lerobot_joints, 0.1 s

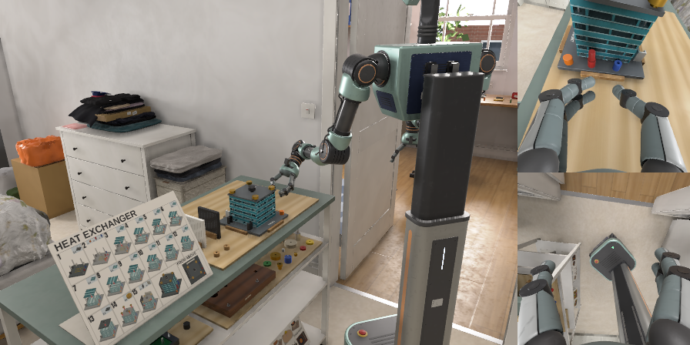R joints -4 -7 114 -7 -109 127, 384 -210 127, -1 0 -100, -64 -77 0, 126, tips 0 -80 143, 12 78 144, -12 79 144. L joints 8 10 74 -35 -110 -143, 339 464 81, -47 64 -60, 75 66 11, 24, tips 0 21 146, 12 -20 147, -12 -20 147. Torso joints 917. Base. Camera -1257 933 759, 92 -22 -33, -25 -97 -3
{"right_j1.pos": -4.3, "right_j2.pos": -7.1, "right_j3.pos": 113.6, "right_j4.pos": -7.4, "right_j5.pos": -109.3, "right_j6.pos": 127.0, "right_grip.pos": 100, "right_thumb_x.pos": 0.0, "right_thumb_y.pos": -79.9, "right_thumb_z.pos": 142.7, "right_index_x.pos": 11.5, "right_index_y.pos": 78.5, "right_index_z.pos": 143.9, "right_middle_x.pos": -11.5, "right_middle_y.pos": 78.8, "right_middle_z.pos": 143.9, "left_j1.pos": 7.5, "left_j2.pos": 9.9, "left_j3.pos": 74.0, "left_j4.pos": -35.3, "left_j5.pos": -110.5, "left_j6.pos": -143.5, "left_grip.pos": 19, "left_thumb_x.pos": 0.0, "left_thumb_y.pos": 21.4, "left_thumb_z.pos": 146.0, "left_index_x.pos": 11.5, "left_index_y.pos": -20.2, "left_index_z.pos": 147.0, "left_middle_x.pos": -11.5, "left_middle_y.pos": -19.9, "left_middle_z.pos": 146.9, "t1.pos": 916.9, "forward.pos": 0.0, "left.pos": 0.0, "turn_left.pos": 0.0}

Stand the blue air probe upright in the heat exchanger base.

{"right_j1.pos": -4.3, "right_j2.pos": -7.1, "right_j3.pos": 113.7, "right_j4.pos": -7.4, "right_j5.pos": -109.3, "right_j6.pos": 127.0, "right_grip.pos": 100, "right_thumb_x.pos": 0.0, "right_thumb_y.pos": -79.0, "right_thumb_z.pos": 143.0, "right_index_x.pos": 11.5, "right_index_y.pos": 78.8, "right_index_z.pos": 143.7, "right_middle_x.pos": -11.5, "right_middle_y.pos": 79.1, "right_middle_z.pos": 143.7, "left_j1.pos": 7.2, "left_j2.pos": 15.0, "left_j3.pos": 78.5, "left_j4.pos": -21.4, "left_j5.pos": -110.0, "left_j6.pos": -139.2, "left_grip.pos": 20, "left_thumb_x.pos": 0.0, "left_thumb_y.pos": 21.9, "left_thumb_z.pos": 145.9, "left_index_x.pos": 11.5, "left_index_y.pos": -20.7, "left_index_z.pos": 147.0, "left_middle_x.pos": -11.5, "left_middle_y.pos": -20.0, "left_middle_z.pos": 146.9, "t1.pos": 916.9, "forward.pos": -0.2, "left.pos": 0.1, "turn_left.pos": 0.0}
